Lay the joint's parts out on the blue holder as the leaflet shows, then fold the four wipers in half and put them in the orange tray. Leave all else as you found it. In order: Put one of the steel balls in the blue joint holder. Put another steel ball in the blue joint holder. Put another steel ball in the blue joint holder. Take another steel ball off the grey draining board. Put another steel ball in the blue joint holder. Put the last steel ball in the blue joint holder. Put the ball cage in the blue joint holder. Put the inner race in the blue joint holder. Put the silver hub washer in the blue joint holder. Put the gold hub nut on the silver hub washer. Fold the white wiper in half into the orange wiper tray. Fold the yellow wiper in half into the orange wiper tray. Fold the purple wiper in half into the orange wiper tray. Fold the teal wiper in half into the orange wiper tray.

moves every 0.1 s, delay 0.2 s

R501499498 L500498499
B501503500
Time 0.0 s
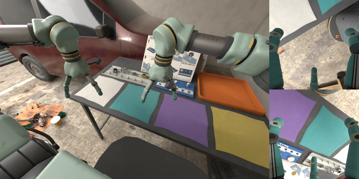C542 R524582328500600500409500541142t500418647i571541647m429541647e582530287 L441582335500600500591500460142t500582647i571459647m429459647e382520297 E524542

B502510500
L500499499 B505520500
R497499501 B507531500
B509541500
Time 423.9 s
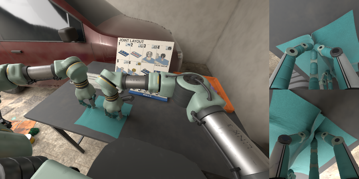C542 R477614328500600501473501404012t500481648i510506647m490506647e545550308 L442609341500600499528501596005t500508647i509494648m491494647e380544308 E518542

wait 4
R500499498
R501498499
R501497500
R502496502
hold
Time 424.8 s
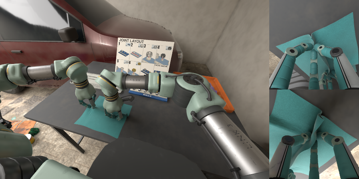C542 R477614327500600500473500404009t500485647i510506647m490506647e545550308 L442609341500600499528501596005t500508647i509494648m491494647e380544308 E518542

hold
hold
hold
hold
Rt500509498i498499500m502499500
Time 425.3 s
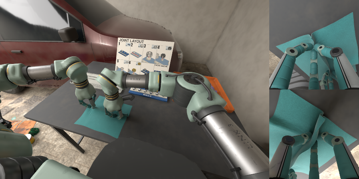C542 R478613328500600500473500404009t500486647i510506647m490506647e545549308 L442609341500600499528501596005t500508647i509494648m491494647e380544308 E518542

hold
hold
hold
Rt500505498
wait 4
R500497499 L501497499
R500496499 L501496499
R500493500 L501494499
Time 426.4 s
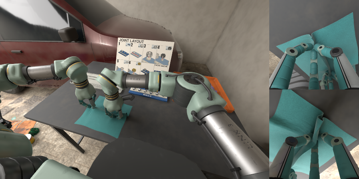C542 R478613328500600500473500404005t500491647i509507647m491507647e545549308 L442609341500600499528501596005t500508647i509494648m491494647e380544308 E518542

R501492500 L500492499
R501490500 L500490498
R501488500 L500488498501499500500
R501485500 L501486498
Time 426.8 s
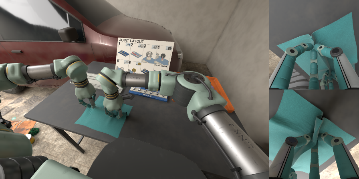C542 R478612329500600500473500404005t500491647i509507647m491507647e545548308 L442607341500600499528501596005t500508647i509494648m491494647e381544308 E518542

R501484501 L501484499
R501483501 L501484499
R501483501 L501484499
R501484500 L500485498
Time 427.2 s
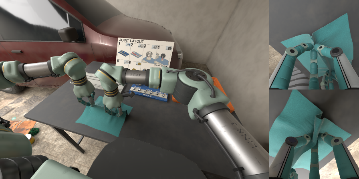C542 R478608329500600500473500404005t500491647i509507647m491507647e545546308 L442603341500600500527500596005t500508647i509494648m491494647e380542307 E518542

R501485500 L500485498
R501487500 L500488498
R501489500 L501489499
R501491500 L501492499
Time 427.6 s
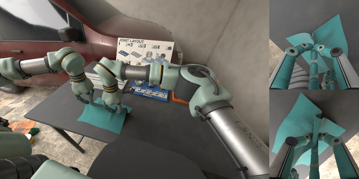C542 R478603330500600500473500404005t500491647i509507647m491507647e545542308 L442599341500600500527500596005t500508647i509494648m491494647e380541307 E518542

R501493499 L501493499
hold
hold
hold
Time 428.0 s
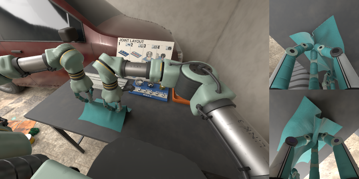C542 R478600330500600500473500404005t500491647i509507647m491507647e545540307 L442596341500600500527500596005t500508647i509494648m491494647e380540307 E518542

hold
R501496499 L501496499
R501493499 L501492499
R502488499501500501500 L502488499
R503484499 L502484499501500499500
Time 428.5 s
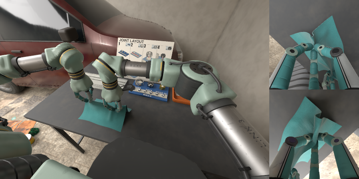C542 R478600330500600500473500404005t500491647i509507647m491507647e545540307 L442595341500600500527500596005t500508647i509494648m491494647e380540307 E518542

R503479500501500500500 L503479499e502490500
R504476500 L503476499
R504472500501500500500 L504472499501500500500
R505470500501500500500e500484497 L504470499
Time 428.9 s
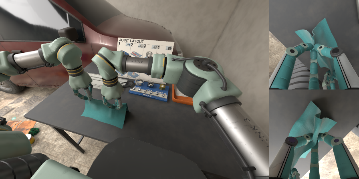C542 R479595330500600501473501404005t500491647i509507647m491507647e546537307 L442590341501600501527499596005t500508647i509494648m491494647e381538307 E518542

R505468500 L504467500501500500500
R505467501502500500500 L504467499501500500500
R504468500 L504468499
R504471500 L504471499501500500500
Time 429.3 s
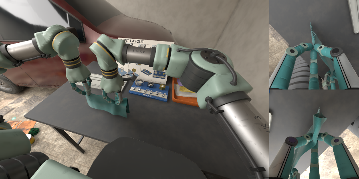C542 R480585331500600502473502404005t500491647i509507647m491507647e546531306 L443581342501600502527498596005t500508647i509494648m491494647e382534308 E518542

R503475499 L504475499
R503479500 L503479499501500500500
R503484499501500499500 L502484499
R502487499 L502487499
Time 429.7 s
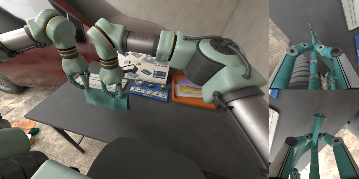C542 R481577331500600503473503404005t500491647i509507647m491507647e546524304 L444573342501600503527497596005t500508647i509494648m491494647e384529308 E518542

hold
L501495499
R501498499
hold
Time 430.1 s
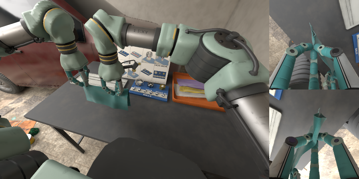C542 R481572332501600504473504404005t500491647i509507647m491507647e546521303 L445568342501600503527497596005t500508647i509494648m491494647e384527308 E518542

hold
hold
hold
hold
